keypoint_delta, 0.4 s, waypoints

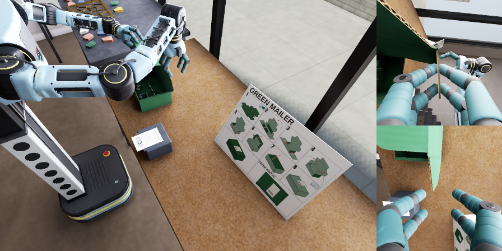R -60 591 751, -3 100 -2, 88 4 47, 40, tips 18 -28 131, 19 28 131, -19 28 131, -19 -28 131. L -239 605 981, 79 4 -61, 8 -100 5, 0, tips 18 5 130, 19 -8 131, -19 -6 129, -19 6 131. Base. Camera 1629, 0 79 61, 100 1 0

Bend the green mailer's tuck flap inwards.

R500500500i500500500m500501500r500500500 L504543501489459496504457504t500479487i500535475m500526483r500468478 B500500500
